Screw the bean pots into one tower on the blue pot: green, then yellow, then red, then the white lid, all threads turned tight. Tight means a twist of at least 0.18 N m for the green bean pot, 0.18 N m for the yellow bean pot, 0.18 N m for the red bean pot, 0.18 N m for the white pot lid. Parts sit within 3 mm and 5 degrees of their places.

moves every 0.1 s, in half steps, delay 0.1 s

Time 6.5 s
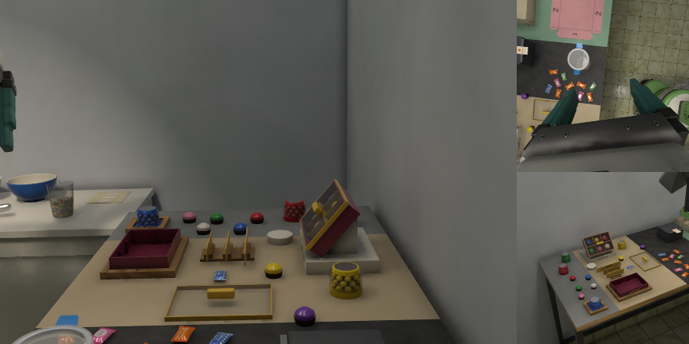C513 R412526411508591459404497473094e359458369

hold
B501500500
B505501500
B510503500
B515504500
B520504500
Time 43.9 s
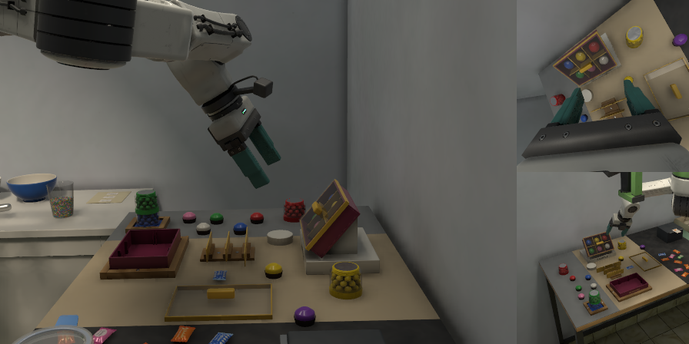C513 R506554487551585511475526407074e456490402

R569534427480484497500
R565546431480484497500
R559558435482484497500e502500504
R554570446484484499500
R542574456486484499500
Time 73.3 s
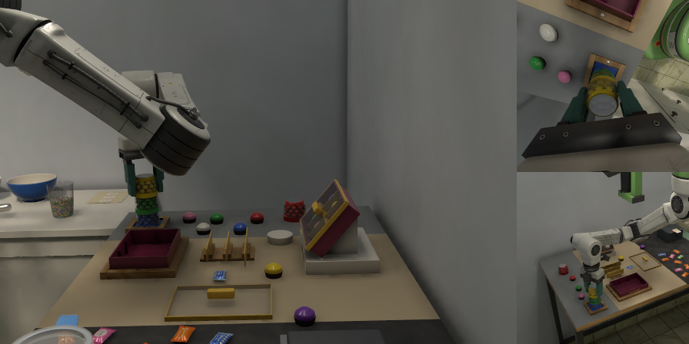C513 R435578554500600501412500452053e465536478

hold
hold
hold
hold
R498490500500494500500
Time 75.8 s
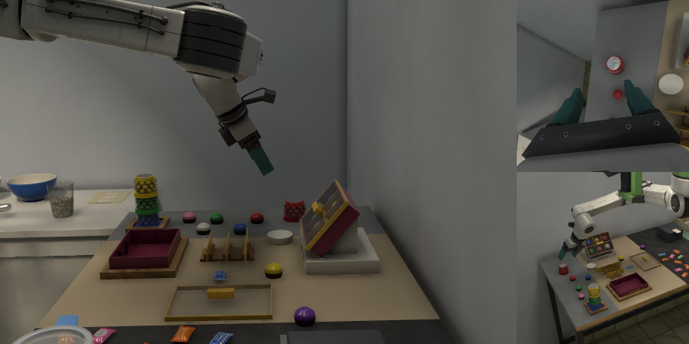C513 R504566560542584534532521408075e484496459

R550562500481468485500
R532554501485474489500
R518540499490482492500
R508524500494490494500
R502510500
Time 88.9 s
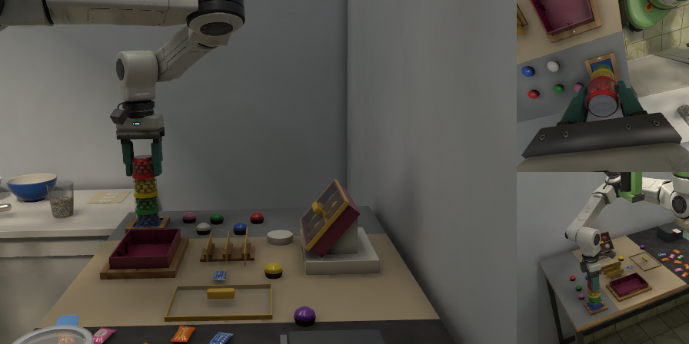C513 R435568554500600501402500519053e483481493

R498502500500606500500
R498502500500608500500
R498502498500608500500
R498502500500606502500e499534488
R498502500500606502500
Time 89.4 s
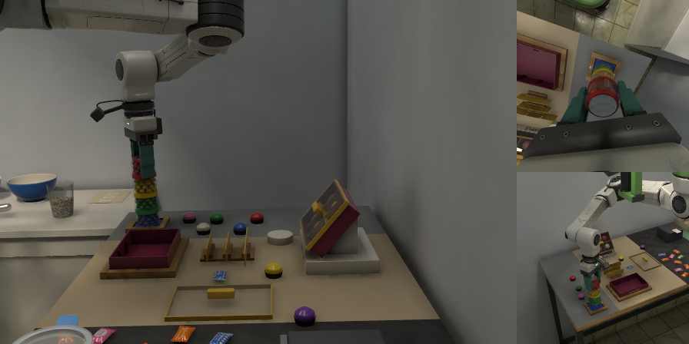C513 R435568554501600500463500593053e483486492

R500502500500608500500
R500502500500608500500
R500502500500606500500
R498502500500606500500e496534490
R498502500500606500500
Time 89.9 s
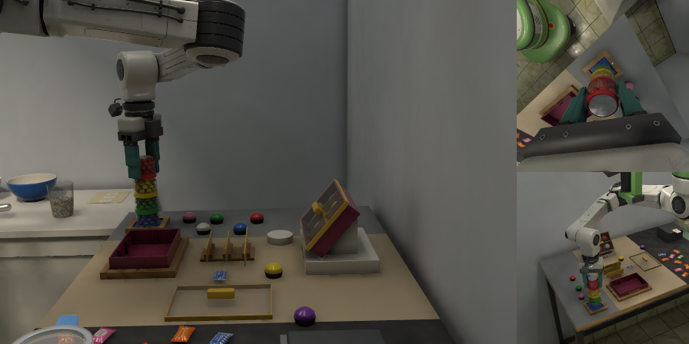C513 R435568554500600500557500582053e483493489

R500502500502608500500
R500502500502608500500
R500502500500606500500
R500502500500606500500e492538490
R500502500500606500500
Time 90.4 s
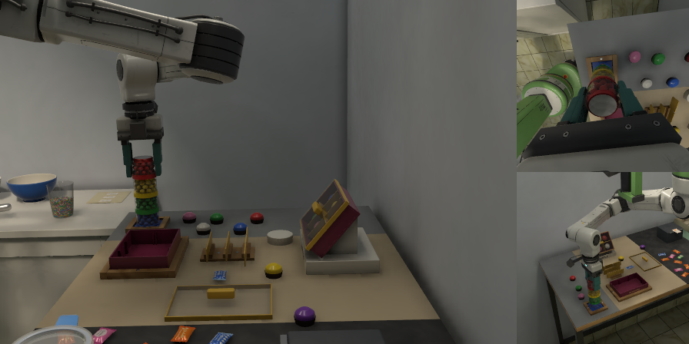C513 R435568554501600500600499497053e481501486

R500502500500606500500
R500502500500608500500
R500502500500608500500e484546491
R500502500500606500500
R500502500500606500500
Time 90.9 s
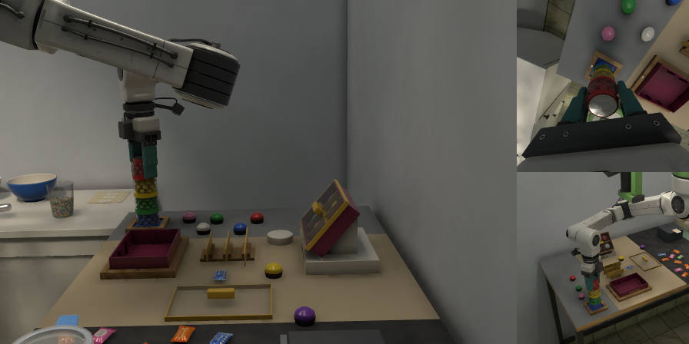C513 R435568554500600500552500415053e478512484

R500502500500608500500e490526494
R500502500500608500500e494514496
R500502498500606500500
R500502498500604500500
R500502500500592500500
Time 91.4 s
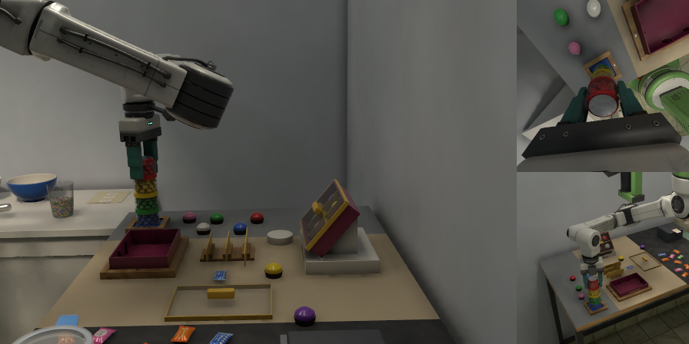C513 R435568554500600500458500409053e475519482

R498502500500574500500
R498502500500542500500
R500502498500514500500
R500502498500502500500
hold
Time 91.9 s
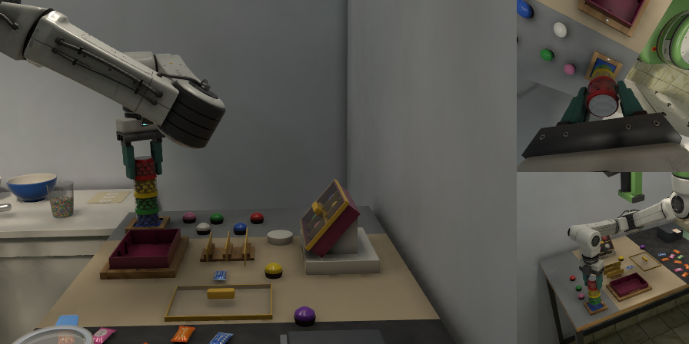C513 R435568554500600500417501445053e472526481

R500502500500500500510
R500502500500498500509
hold
hold
hold
hold
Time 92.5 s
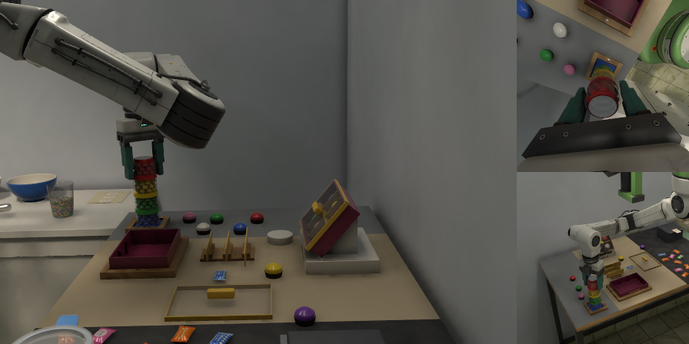C513 R435569554500600501417501445062e472526481

R498498500500494500500
R498498500500470500500
R500500500500440500500
R500500500500414498500
R500500500500400498500
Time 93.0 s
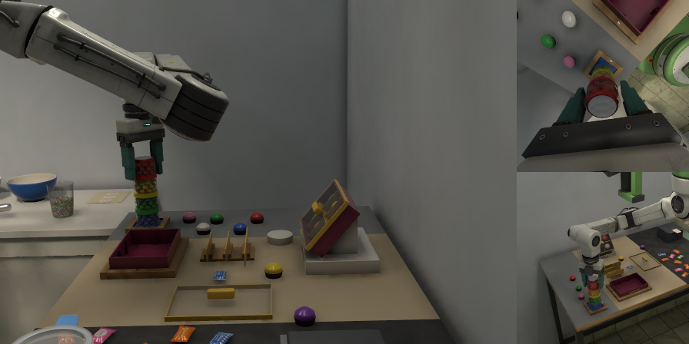C513 R435569554500600500438501422062e473523482

R500498500498396500500
R500498500498396500500
R500498500500394500500
R500500498500394500500
R500500498500394500500e510468506
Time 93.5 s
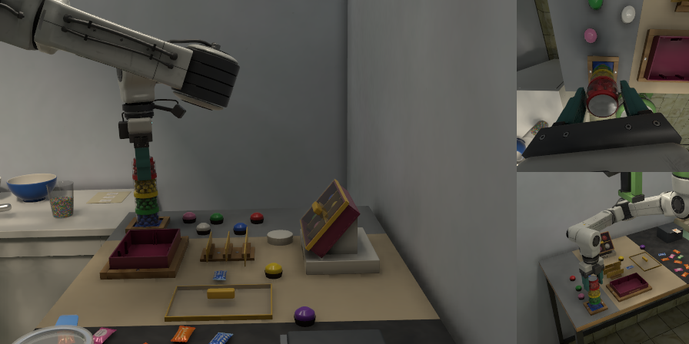C513 R435568554501600500529500404062e479511484

R498498500500394500500
R498498500500394500500
R500498500500394500500
R500500500500396500500
R500500500498396500500
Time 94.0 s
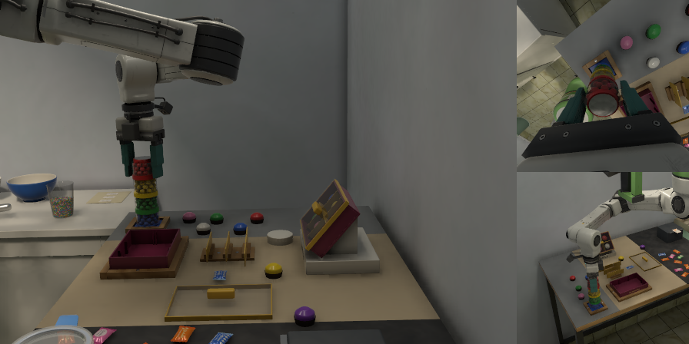C513 R435568554501600501596499471062e482501486

R500500500498394500500e504474510
R500498500500394500500
R500498500500394500500
R500498500500394500500
R500500500500394500500
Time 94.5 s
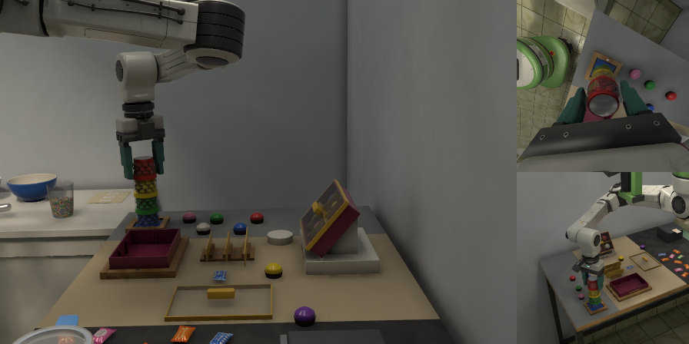C513 R435568554501600500577499564062e483493489

R500498500500394500500
R500498500498394500500
R498500500498396500500e500484508
R500500500500396500500
R500500500500394500500
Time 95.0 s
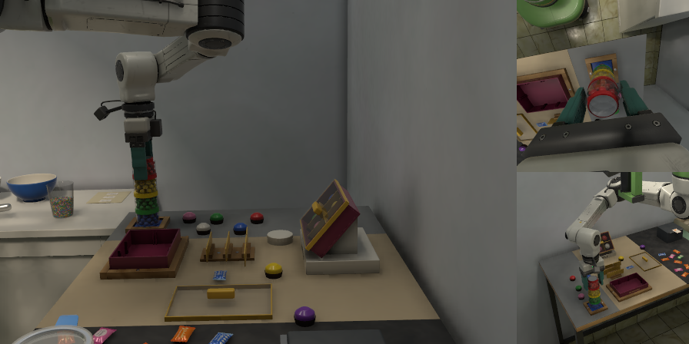C513 R435568554501600500490500600062e483486492

R500498500500394500500
R500498500498394500500
R500500500498394500500
R500498500500396500500
R500498500500408500500
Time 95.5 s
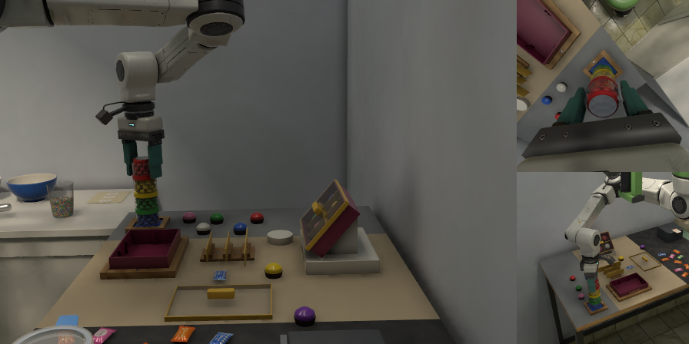C513 R435568554501600500412500547062e483480494

R500500498500424500500
R500500500500454500500
hold
hold
hold
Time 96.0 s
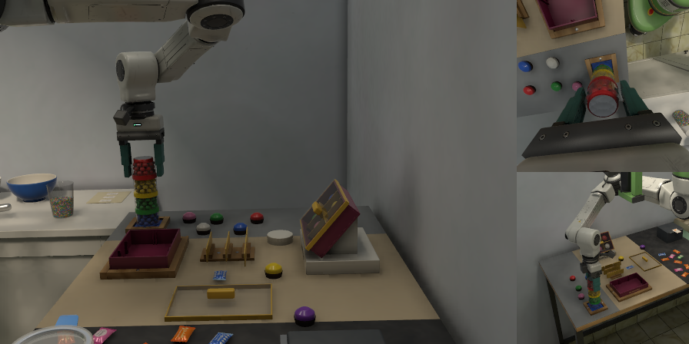C513 R435568554501600500400501503062e483478495

R498500500500500500460
R498500500500500500460
R500498500500500500460
R500498500500500500460
R500500500500500500460
R500498500500500500490
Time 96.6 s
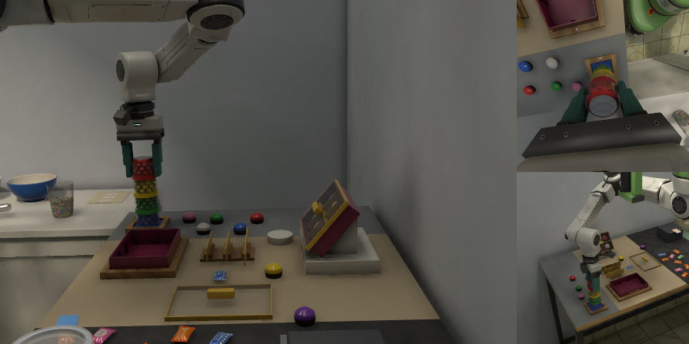C513 R435568554500600500400500503053e483478495

R500498500500518500490
R500500500500550500490
R498500500500578500500e502516494
R498500500500596500500
R498500500500604500500
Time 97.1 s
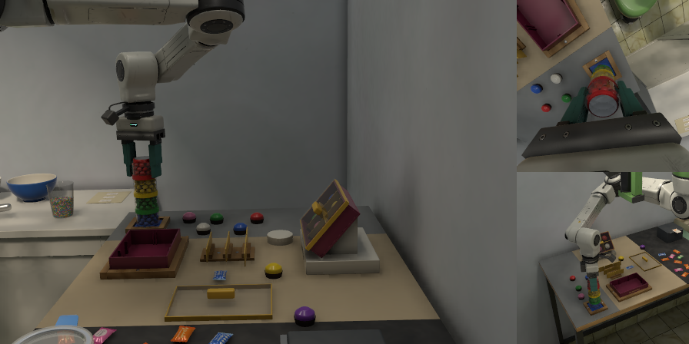C513 R435568554501600500410500543053e483479494

R498500500500608500500
R498500500500608502500e501526488
R500502500500606502500
R500502500500606500500
R498500500500608500500
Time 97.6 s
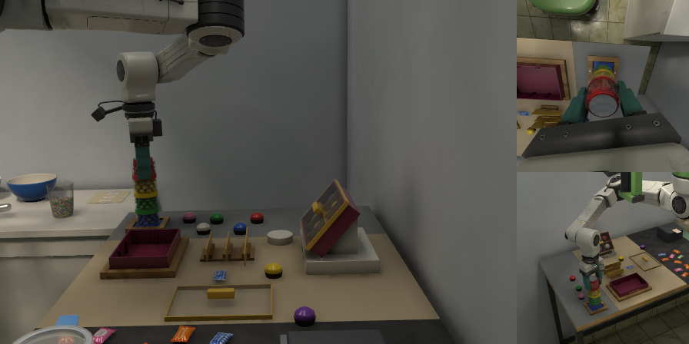C513 R435568554500600500486500599053e483485492

R498502500500608500500
R500502500500608500500e499530488
R500502500500608500500
R500502500500608500500
R500500500500606500500
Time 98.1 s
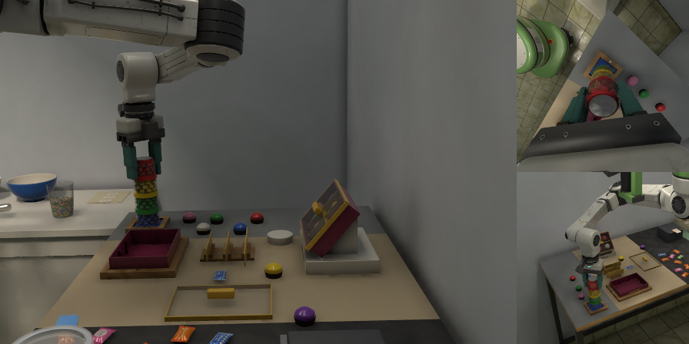C513 R435568554500600500576500565053e483492490

R500500500500606500500
R500500500500608500500
R500500500500608500500e493538488
R500500500500608500500
R500500500500608500500
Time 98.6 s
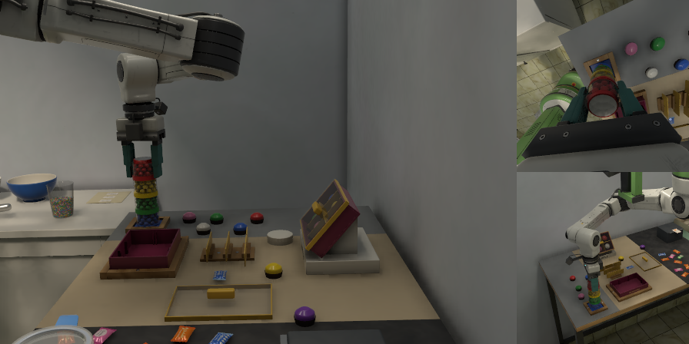C513 R435569554500600500596500472053e482499487

R500500500500606500500
R500500500500606500500
R500500500500608500500
R500500500500608500500
R500500500500608500500
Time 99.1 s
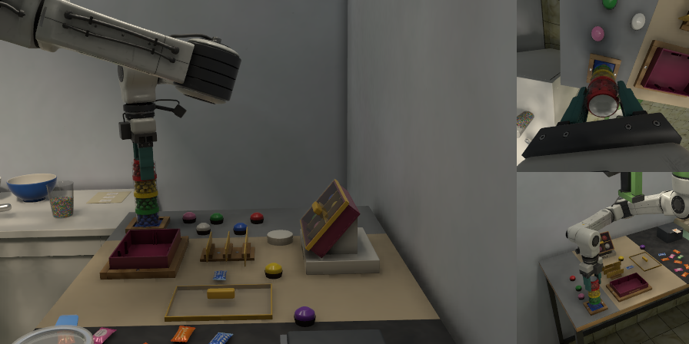C513 R435569554500600500528500404053e479509485

R500500498500608500500e481548489
R500500498502606500500
R498500498500606500500
R498500500500596500500
R498500500500574500500
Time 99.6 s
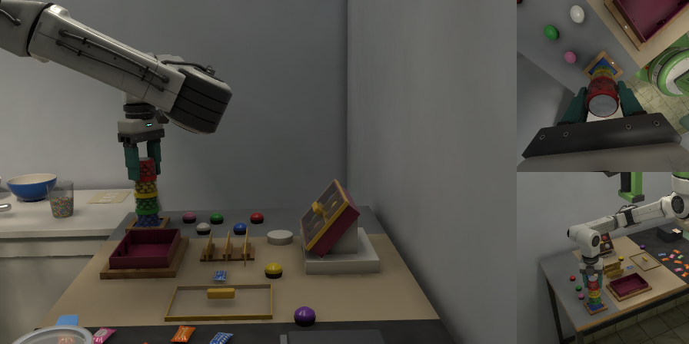C513 R435569554500600500436500423053e475520482

R500500500500548500500
hold
R500500500500510500500
hold
hold
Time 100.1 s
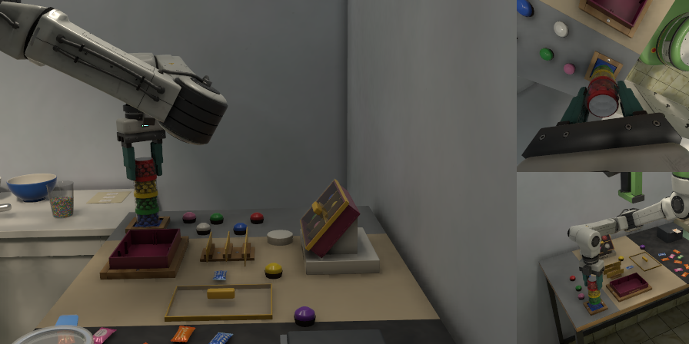C513 R435569554500600500418500443053e473524482

R500500500500504500521
hold
hold
hold
hold
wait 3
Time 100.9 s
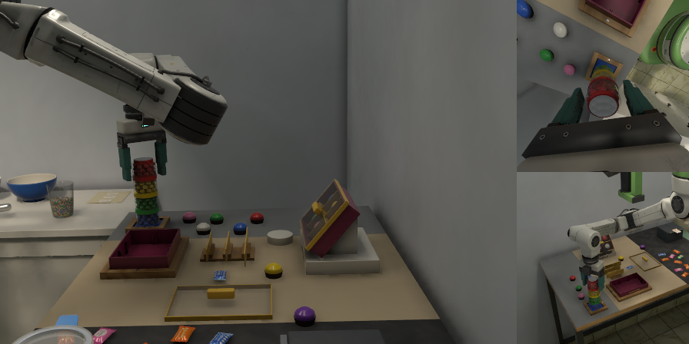C513 R435569554500600500417500444074e473524482

R498490498500498500500
R498474498500494500500
R500454500500488500500
R500440500500484500500
R506440498500484500500e526444509
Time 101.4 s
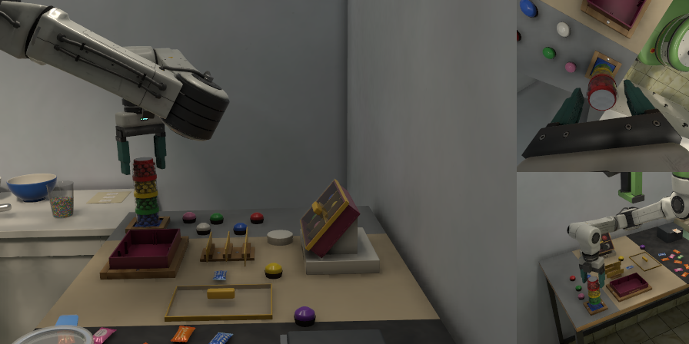C513 R435564554500600500420500440074e474522483

R518450493502484498500e530438495
R537466486506484494500
R561478477512480489500
R579488470517478481500
R583494468517478473500
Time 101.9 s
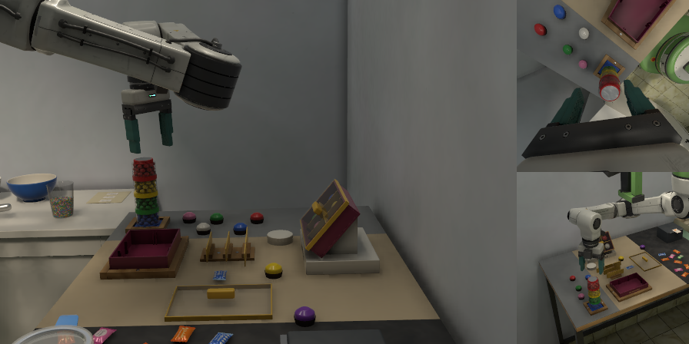C513 R443552551504600505431507428074e480510477

R581496470515480469500
R579498472513480467500
R581496470508480466500
R583496468502482462500
R585502466494482464500
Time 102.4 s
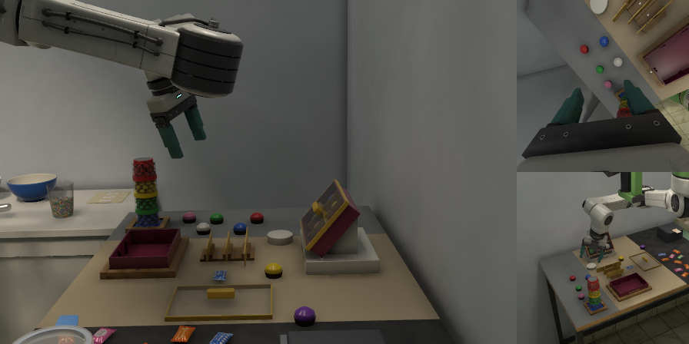C513 R465551543529593521452533419074e482502455

R588510462485482471500
R588522458479482479500
R582534460475482487500e501464474
R572548465474482491500
R563560469476482493500
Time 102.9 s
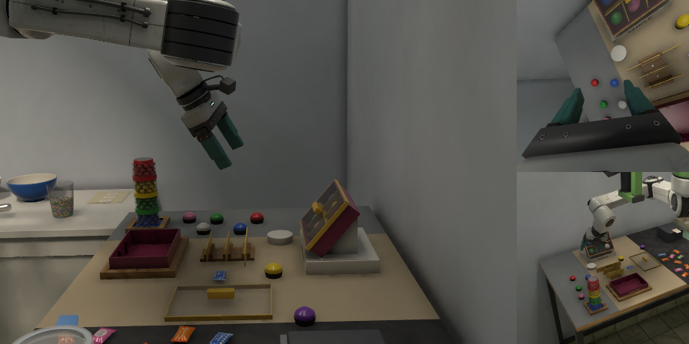C513 R488556533547587515475530408074e481493445

R555574471476480495500
R547584476476480497500
R535586482478480497500
R525576485482482497500
R518562489486486499500
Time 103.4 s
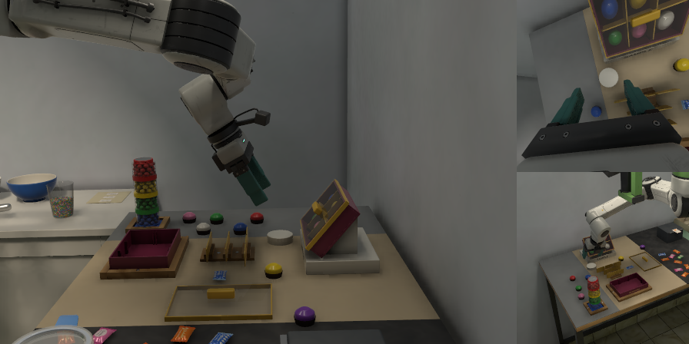C513 R502576526549587504494509401074e482495446

R510544494490490500500e501512518
R504526498494494500500e503502514
hold
R500502500
hold
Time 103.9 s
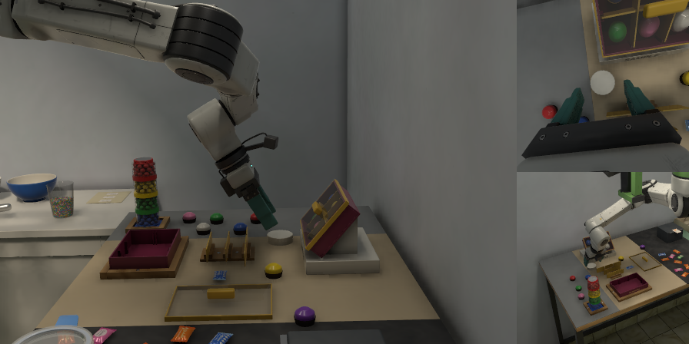C513 R505587524550587501502500400074e482498450

hold
R508504502
R516512501
R518522503
R518528501
R516528501
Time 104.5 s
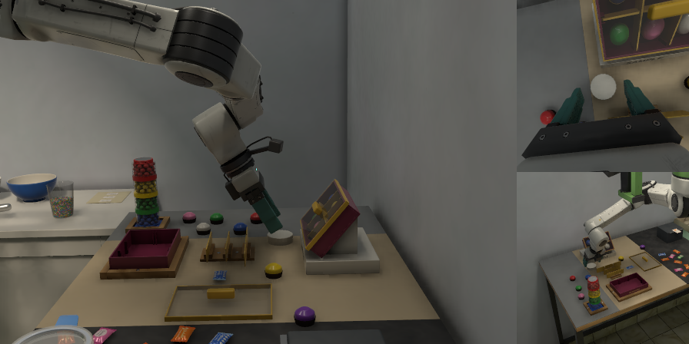C513 R508589525550587501502500400074e482499451

R514524499
R508518500
R506512500
R504506500
hold
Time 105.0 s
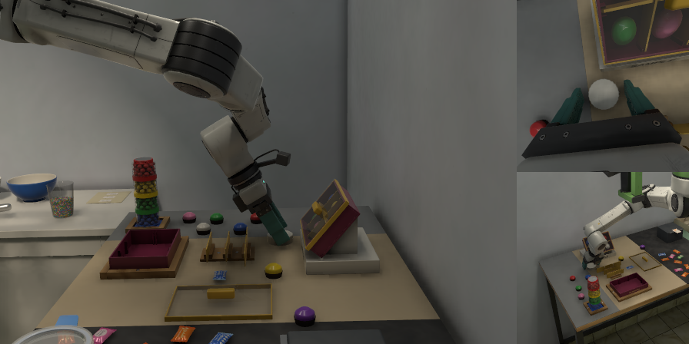C513 R511596525550587501502500400074e481503452

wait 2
R500498500500500500460
R500498500500500500460
R500500500500500500460
hold
R500500500500500500460
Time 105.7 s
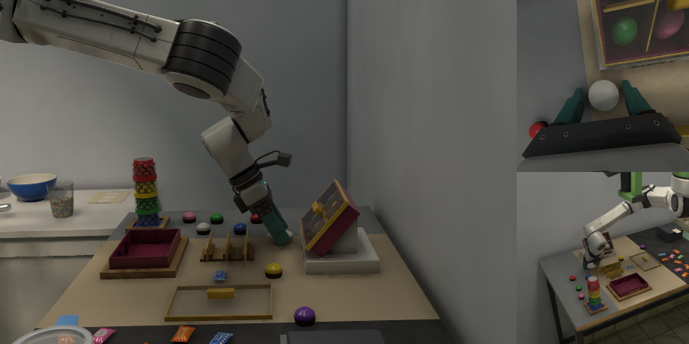C513 R511596525550587501502500400063e481503452

R500498500500500500460
R498498500500500500490
R498498500500500500490
R500490500500494500490
R500472502500484500500
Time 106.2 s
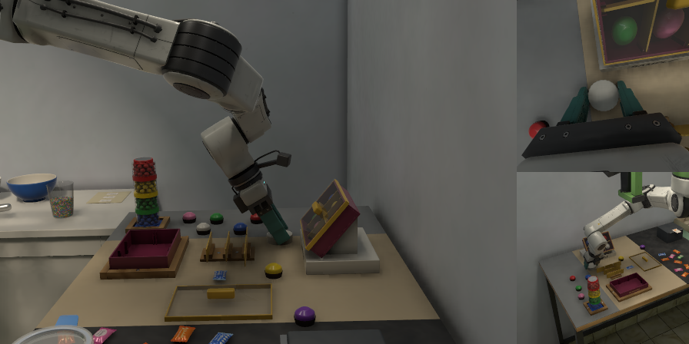C513 R511596525549587501502500400053e481503452

R500448504500472500500
R498424504500462500500e509424468
R494406506500452500500
R486398509500446500500
R476400511500446500500
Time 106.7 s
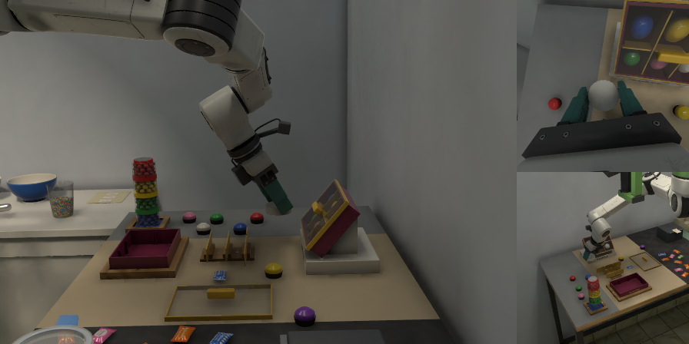C513 R510577526547587517535500406053e482488445

R467408514500450500500
R455420514500452502500e487418475
R445432515500454502500e487426485
R431442519500454500500e487438489
R419454522500452500500e490450492
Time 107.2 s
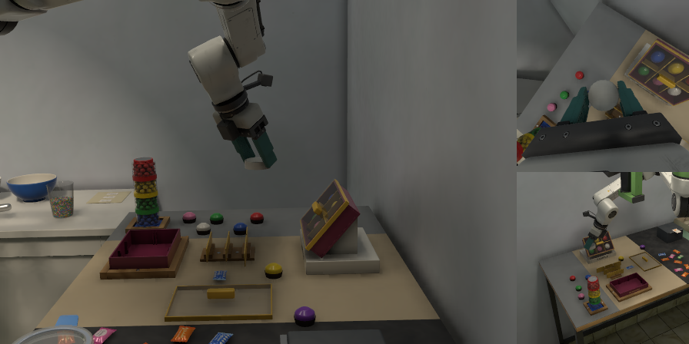C513 R499555530534587536573499432053e479465437

R407468522500448502500e492462498
R397478523500446502500e494470508
R389488523500444500500e501478514
R387494525500444500500e505486528
R387498525500444502500e510490536
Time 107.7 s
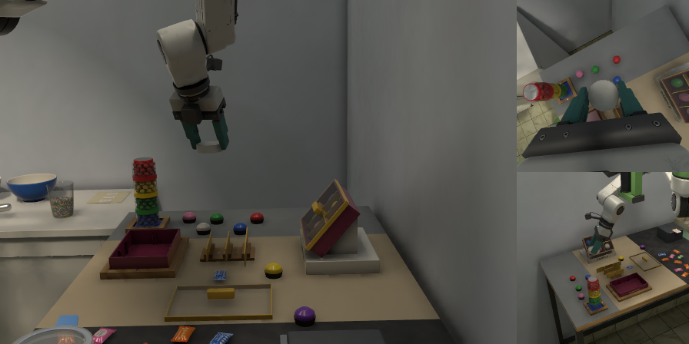C513 R472548536513587547597499475053e478455438

R385502523500442502500e512494543
R393500519500446500500e512494547
R407500516500454500500e512498547
R427500513500464502500e510500542
R448500510500474502500
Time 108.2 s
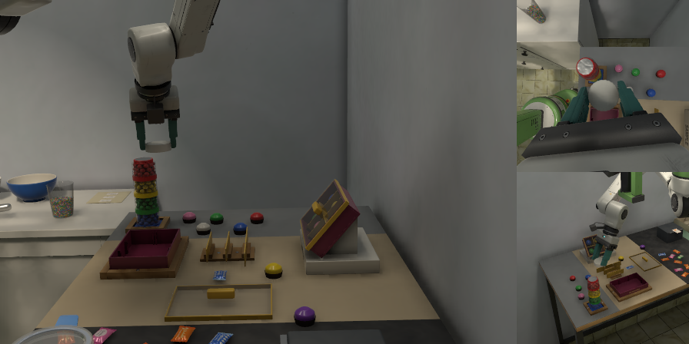C513 R444549541490587548598499522053e481453449

R468500505500484500500
hold
hold
hold
R500500500
R498500502
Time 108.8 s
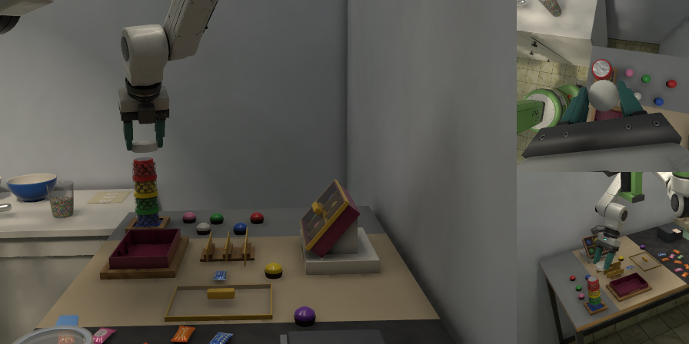C513 R439549542485587547595499532053e482453454

R497500512
R493500524
R488502537
R484506545
R486512545
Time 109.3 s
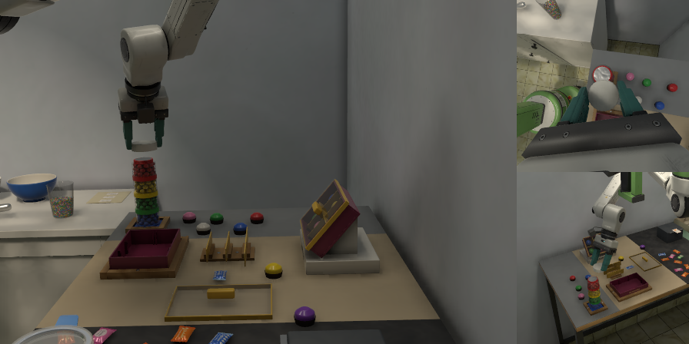C513 R437549547485587547595500531053e483455459

R488516539
R491524528e506522538
R495528516
R496524506
R498516500
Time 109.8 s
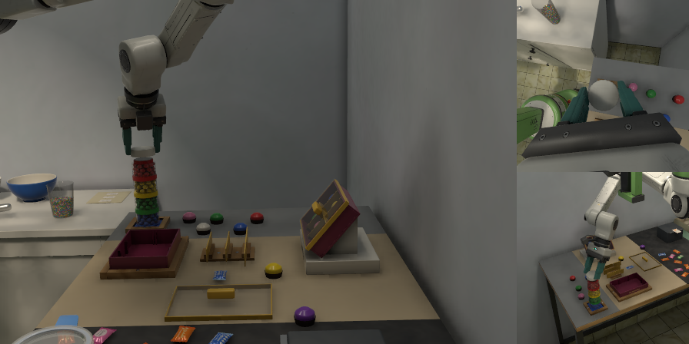C513 R434555556485587547595500532053e485462470

R500508498500512500500
R502504500500524500500
R502504500500532500500
R502504500500536500500
R502504500500540500500e502544508
